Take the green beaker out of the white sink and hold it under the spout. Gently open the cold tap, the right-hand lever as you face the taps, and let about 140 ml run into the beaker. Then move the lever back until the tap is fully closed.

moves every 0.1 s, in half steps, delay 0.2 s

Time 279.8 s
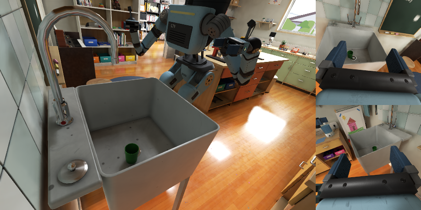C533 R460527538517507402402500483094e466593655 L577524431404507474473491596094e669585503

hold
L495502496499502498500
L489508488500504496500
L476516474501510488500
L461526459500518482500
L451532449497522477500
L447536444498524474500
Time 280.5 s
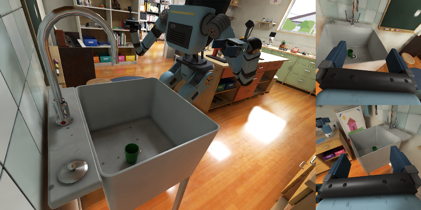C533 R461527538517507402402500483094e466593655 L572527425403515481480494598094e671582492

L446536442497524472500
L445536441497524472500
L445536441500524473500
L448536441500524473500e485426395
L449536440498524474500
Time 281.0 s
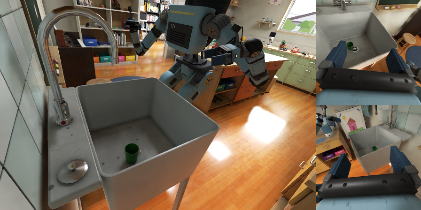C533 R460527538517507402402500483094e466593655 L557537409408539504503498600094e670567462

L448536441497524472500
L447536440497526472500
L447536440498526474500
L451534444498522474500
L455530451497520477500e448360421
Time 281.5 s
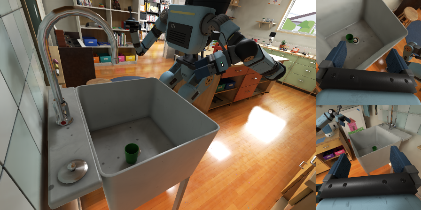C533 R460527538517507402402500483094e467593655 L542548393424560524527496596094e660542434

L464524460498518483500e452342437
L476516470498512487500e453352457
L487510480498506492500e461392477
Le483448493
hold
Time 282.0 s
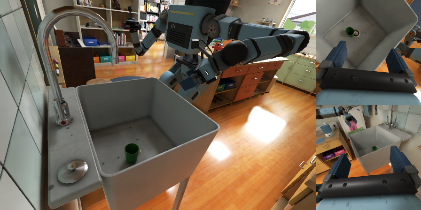C533 R460527538517507402402500483094e467593655 L534553383438572532539492592094e647505419

hold
hold
L498500501
L497500499501498502500
L496500497502496504500
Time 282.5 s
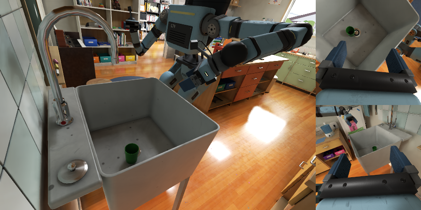C533 R460527538517507402402500483094e466593655 L534553383438572532539492592094e647503419

L495500496503494505500
L495500494504492507500
L492502493505490509500
L489504492506486512500e502510504
L486504489507484514500e505512502
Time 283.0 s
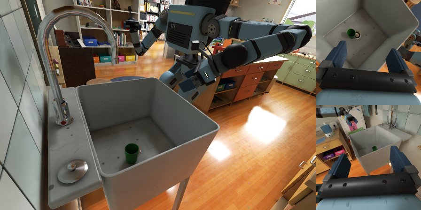C533 R460527538517507402402500483094e466593655 L532554381432567530533491594094e648506419

L485504488508482516500e504518500
L483506484508480516500e506520504
L481506480509476518500e505520504
Re498502496 L478508480512474519500e504528503
L477508478514472520500e501530502
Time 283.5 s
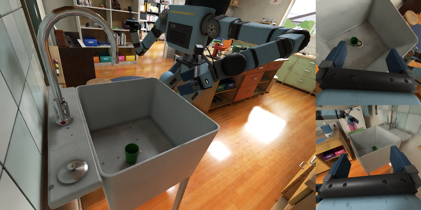C533 R460528538517507402402500482094e466593654 L528555378418554521517488598094e649510420

L471510474516468523500e498534501
L471518474518466522500e496534500
L472520472518466518500e493532499
L472520472518466518500e487534497
L471524474519464515500e485532497
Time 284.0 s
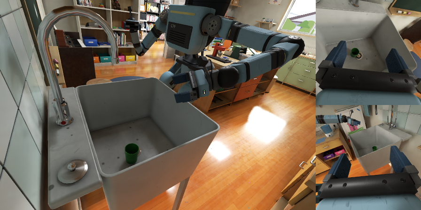C533 R460527538517507402402500483094e466593654 L521559371407536502492474596094e648518420

L469530475520464512500e482530496
L466532477522464511500e477532494
L465536480522464509500e470526490
L465540484522464504500e465524489
L467542488521466503500e466524490
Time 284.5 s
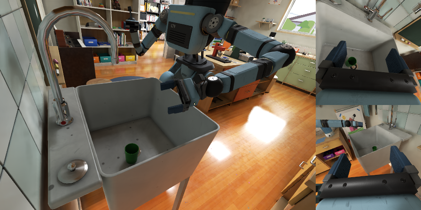C533 R460528538517507402402500483094e467593655 L512567364407527476466453582094e642527418

L465546493522466500500e461520489
L465548498522466495500
L467548501521470492500
L468546507520470490500
L470544511520472487500e450500485
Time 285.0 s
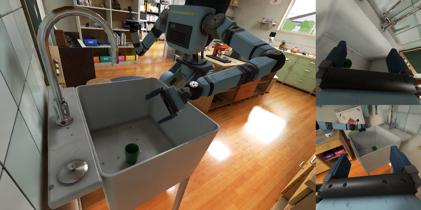C533 R460527538517507402402500483094e467593655 L503579362418536455443440556094e630532415

L475540513519474484500e449490483
L480536514515474481500e450488485
L485534519512476480500e451488487
L489528517511478478500e453482488
L492524515511478478500e452482489
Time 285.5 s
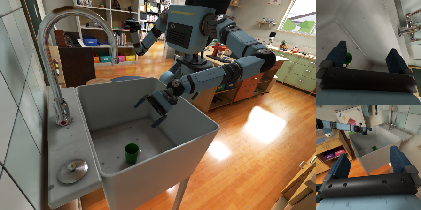C533 R460527538517507402402500483094e467593655 L497590366439555443423443529094e617531411

L498518514509480478500e457478491
L503512514506482477500e460474491
L508506512504482478500e462474492
L509504509504484478500e465472493
L511500508503484479500e463472494
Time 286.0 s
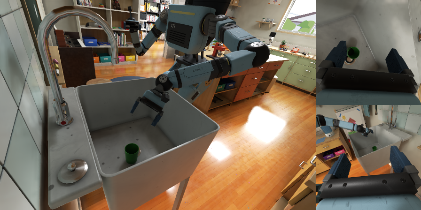C533 R461528538517507402402500483094e467593655 L497595370463570438409459509094e605525408

L513496507501486479500e469474496
L515494503502486481500e471476497
L516494501501488484500e479478497
L514492502499490485500e481480498
L513492503500490487500e484482499
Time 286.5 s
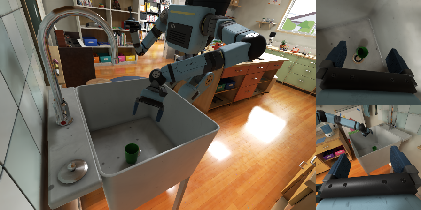C533 R460528538517507402402500483094e466593654 L500594371485575436403477496094e598517407

L512492501499492489500e484484499
L509494500498494492500e488486499
L504496500499496494500
L503496501
hold
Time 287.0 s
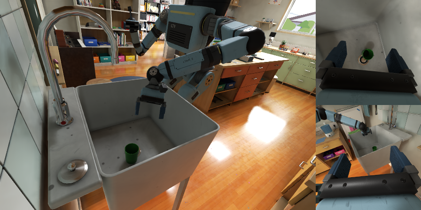C533 R460528538517507402402500483094e467593655 L503592372496575434402486489094e594513407

L502500499
hold
hold
L496508502
L493522504502498499500
L484544508503496496500
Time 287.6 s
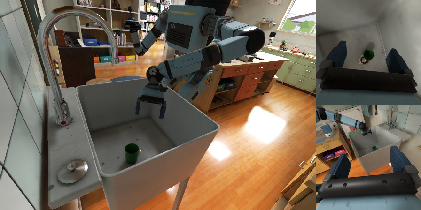C533 R460527538517507402402500483094e467593655 L503592372497576435402486489094e594514407

L474564511504494495500
L471578513506494495500
L470582515506492495500e431538515
L468586516506492495500e427542519
L466588517506492495500e430550525
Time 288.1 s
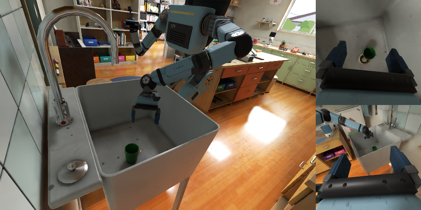C533 R460527538517507402402500483094e467593655 L498608374503578438402491484094e580522410

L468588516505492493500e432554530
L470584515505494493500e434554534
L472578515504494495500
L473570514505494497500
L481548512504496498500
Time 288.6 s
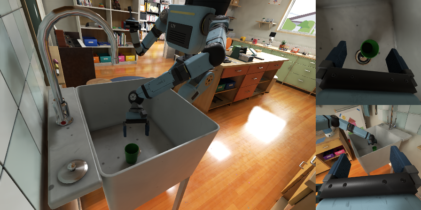C533 R460527538517507402402500483094e467593655 L489632378512581443403498476094e561537418

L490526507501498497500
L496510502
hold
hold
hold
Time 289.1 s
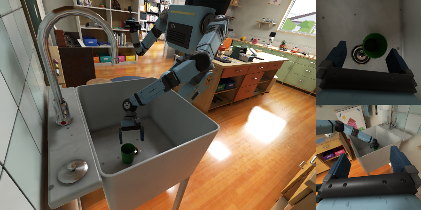C533 R460527538517507402402500483094e467593655 L485641380516582445404500473094e556543423

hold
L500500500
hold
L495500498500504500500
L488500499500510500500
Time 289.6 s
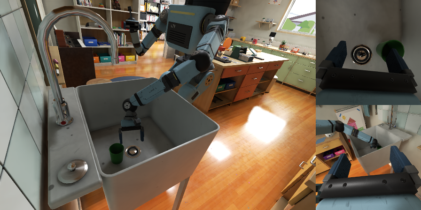C533 R460527538517507402402500483094e467593655 L485641380515582445404500474094e556543423

L480500497500520500500
L471500497500528500500
L467500497498532501500
L464500496498534501500
L464500496500534500500e490494503
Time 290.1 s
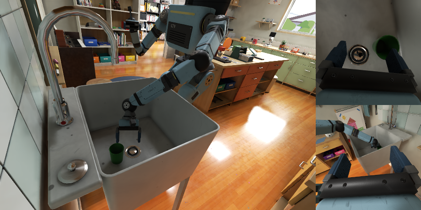C533 R460527538517507402402500483094e467593655 L479641379504582442400500494094e555543423

L464502496500534500500e488494504
L465504498498532501500
L469510496498528501500
L478526489500520500500
L486544485500510500500
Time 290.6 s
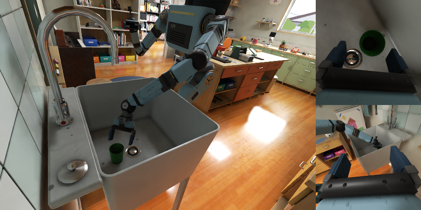C533 R460527538517507402402500483094e466593654 L469643378486581443403500524094e552543425

L489554483
L493556481
L496548484
L497538490
L496524493
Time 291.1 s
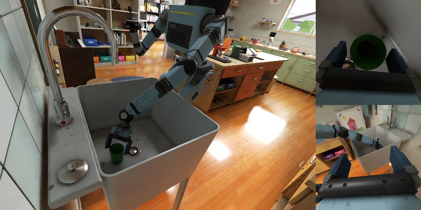C533 R460527538517507402402500483094e466593654 L467656374484581444404500529094e544557437

L498514496
L501508497
hold
hold
L498498501500502500471
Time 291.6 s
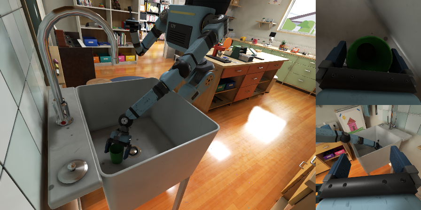C533 R460527538517507402402500483094e466593654 L467660372484581444404500528094e540562443

hold
L500500500
hold
hold
hold
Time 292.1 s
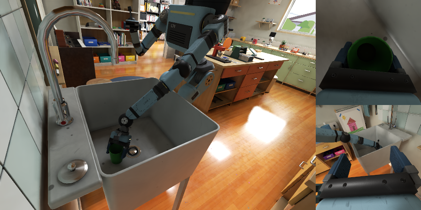C533 R460527538517507402402500483094e466593655 L466660372483581444404500529071e541562443

L500500500500500500493
L500500500500500500504
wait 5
L500492500
L500480500
L500460500
L501442502e531436442
L502420504501504502500e537422432
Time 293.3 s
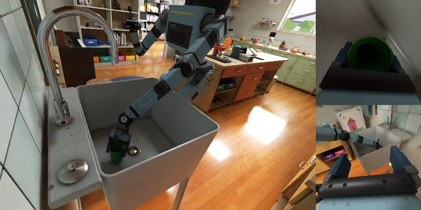C533 R460527538517507402402500482094e467593654 L466655373483581444404500529071e544557437

L501408506502506499500e542418436
L502402508502508499500e542424442
L501400511500510500500e544424450
L501394511500510500500e543426458
L501392511502510499500e544432464
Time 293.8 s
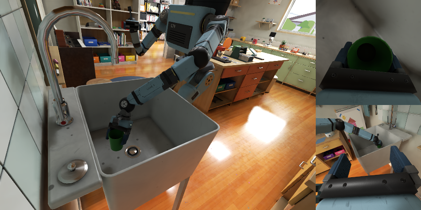C533 R460527538517507402402500482094e467593655 L467630374479581445406500535071e555535420

L500394509502510499500e541436470
L500398509500510500500e537436476
L500402509500508500500
L502412508500508500500
L501438506500506500500
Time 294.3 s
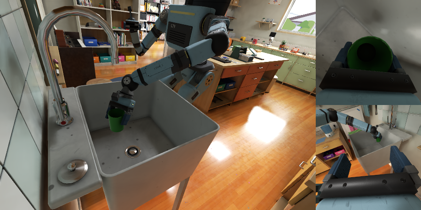C533 R460527538518507402402500482094e467593655 L467602377475581447410500543071e566518413

L499464503502504499500
L498484501
hold
hold
hold
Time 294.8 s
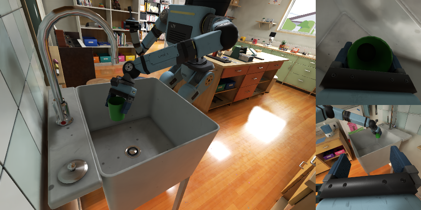C533 R460527538517507402402500482094e467593655 L467592378473581448411500546071e570513411

L487500509498502501500
L472498521498504501500
L450496534500508500500
L432492544500512500500
L420476545500514500500e438490523
L416458538500512500500
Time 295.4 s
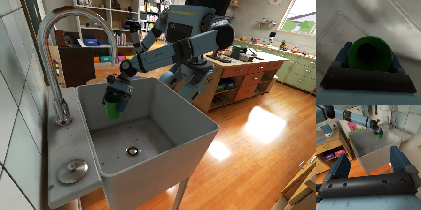C533 R461527538517507402402500483094e467593655 L459592384471581449414500550071e562514414

L417442531500512500500
L418440524500512500500
L415450510500512500500
L411468501500512500500
L404486493498512501500
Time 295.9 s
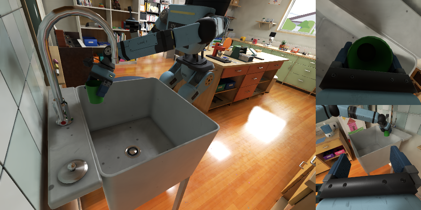C533 R461527538517507402402500483094e467593655 L436579392465581453420500560071e545511422

L401500486498510501500
L413510484498510501500
L435516488499508503500
L465520493
L487524497
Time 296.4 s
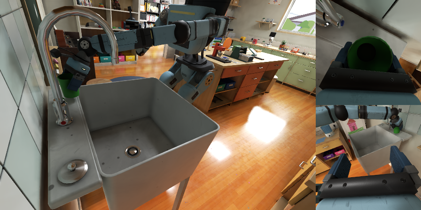C533 R460528538517507402402500483094e467593655 L411578389461582458427500568071e521521443

L498520496
L501514497500500500523
hold
hold
hold
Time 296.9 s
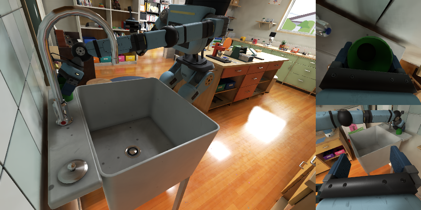C533 R460527538517507402402500483094e467593655 L408582389460581458427500569088e516525449

hold
hold
L501490502
L505478504
L510460511
L515444512e539448449
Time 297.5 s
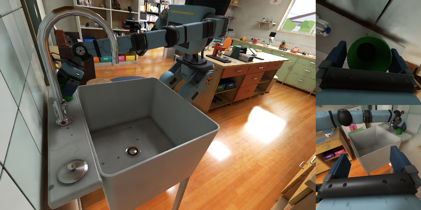C533 R460528538517507402402500482094e467593655 L409580389460581458427500569094e518523446

L519436511497500499500e537442454
L523438502496502500460e541450457
L529450478489504501460e540460459
L535466451481506503460
L539478435478506505466
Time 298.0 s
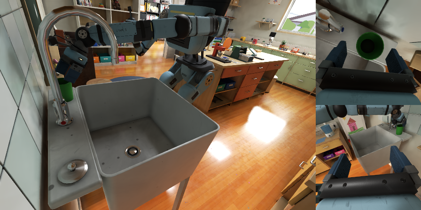C533 R461527538518507402402500482094e467593655 L415565390459579454428503570077e529510433

L539484431478506505500
L529488447482506505500
L518494469487504502500
L509498487
hold
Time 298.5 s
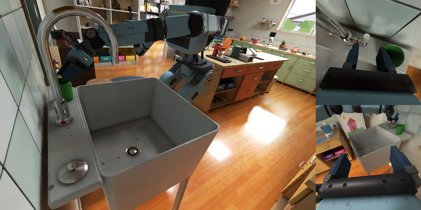C533 R461527538517507402402500483094e466593655 L423560375453568443432513572043e539507425

L500500500
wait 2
L495504496499500503500
L490508489497498504500
L484514481494498505500
L477518473491498509500
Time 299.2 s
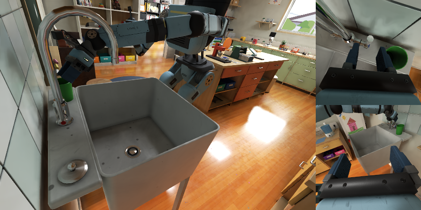C533 R461527538517507402402500483094e466593655 L423561374453567442432513572043e538508426

L474522471491496509500
L474520471491496509500
L481516480493498508500
L489508488496498505500
L496504493
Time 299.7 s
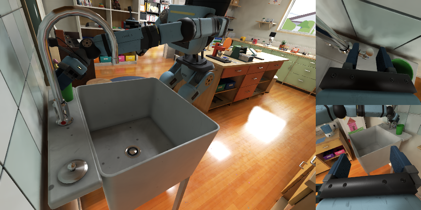C533 R460528538517507402402500483094e466593654 L417566367450559437429513569043e530516433

L497500499498500501500
hold
L500500500500500500460
L502500499500500500460
L500500500500500500460
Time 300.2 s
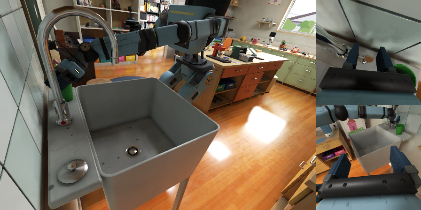C533 R460527538517507402402500483094e466593655 L415567366449557435428513568043e528517435

L499500498500500500476
hold
hold
hold
hold
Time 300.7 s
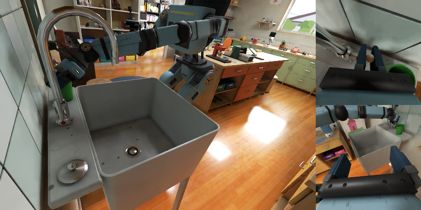C533 R461527538517507402402500483094e466593655 L416567366448557436428511568013e528517434

L502500499496500500500
L503498501493500504500
L505498502490500507500e512488487
L506498504488500511500
L508498503488500511500
L508498503488500511500
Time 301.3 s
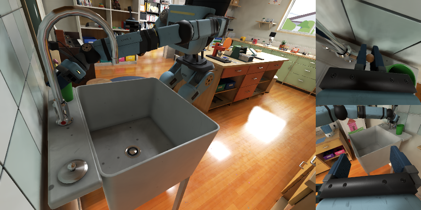C533 R460527538517507402402500483094e467593655 L416566366446552434427510568013e531515432

L508498503488500511500
L509500504489500510500
L506500504491500509500e510496493
L506500504492500506500
hold
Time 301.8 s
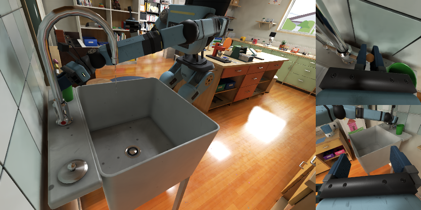C533 R460527538517507402402500483094e467593655 L418566367440540431426506567013e535515428

hold
hold
L500500500500500500500
hold
hold
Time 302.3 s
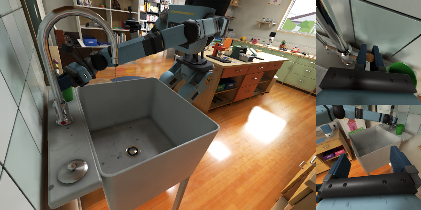C533 R460527538517507402402500483094e467593655 L418566367439537430426505567013e536515428

hold
L500500500500500500530
hold
hold
hold
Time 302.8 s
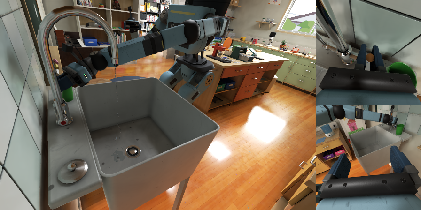C533 R460527538517507402402500483094e467593655 L418566367439537430426505567023e536515428

hold
L505496506
L514490513497500499500
L523480524
L531470538500500500540
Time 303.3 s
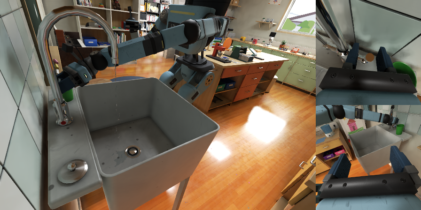C533 R460528538517507402402500482094e467593655 L419565368439537430426506567043e538514426

L520474553505504497540
L496488563509510495540
L473504570513514495536
L459512575515518495500
L465512563513516495500e476490515
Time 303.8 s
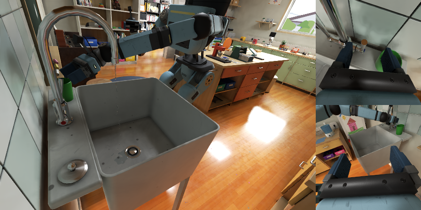C533 R461527538517507402402500483094e467593655 L422560381437541434429505571083e544507422

L476508541510510497500
L487504522
hold
hold
hold
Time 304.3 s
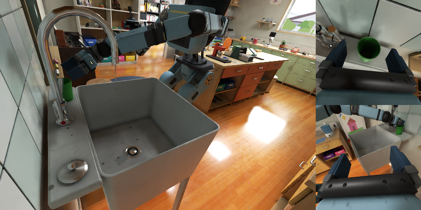C533 R460528538517507402402500483094e467593655 L415563393432548444437500577094e540506425

hold
L496508497
L493518495
L485536492
L478548487
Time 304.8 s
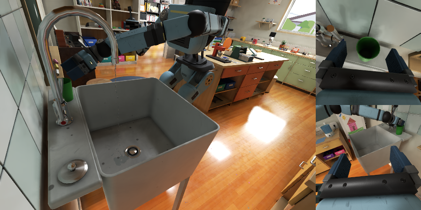C533 R461527538517507402402500483094e467593655 L415564393432548445437500577094e539508425

L478552487
L480546488
L485538488
L488530490
L493520495
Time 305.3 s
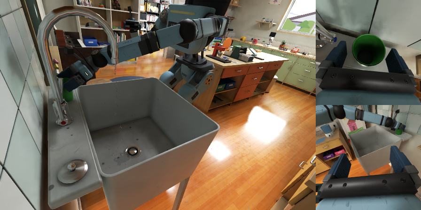C533 R460527538517507402402500483094e467593655 L409576390432548445437500577094e532518432

L496512497
L499504498
hold
L500500500
L498500501500500500471
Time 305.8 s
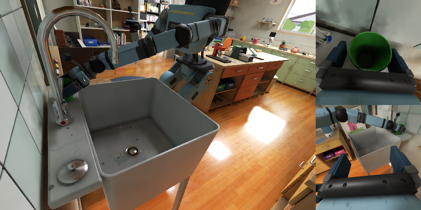C533 R460527538517507402402500483094e467593655 L408580388432548445437500577094e530520434

hold
L500500500
hold
hold
hold
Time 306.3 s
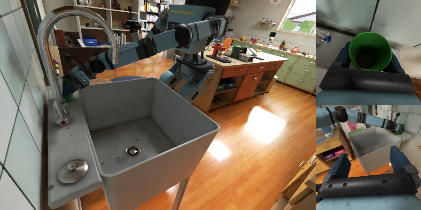C533 R460527538517507402402500483094e467593655 L408580389432548445437500577069e530520434

L500492500
L504482500
L516470501500496500500
L534468501500490500500
L563480499500480500500
